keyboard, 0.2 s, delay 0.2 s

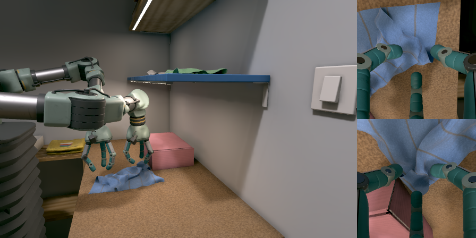R -154 315 865, 1 99 13, -85 -5 52, 44, tips 0 -30 147, 26 15 147, -26 15 147. L -281 311 780, 7 99 -7, -80 1 -61, 44, tips 0 30 147, 26 -15 147, -26 -15 147. Base. Camera 385, 0 17 99, 100 -1 0

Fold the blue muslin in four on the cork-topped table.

R> d18 f2 s17 k1 z3 middle -1 0 0 L> f2 s12 i1 q4 j1 z2 index 1 0 0 middle -1 0 0
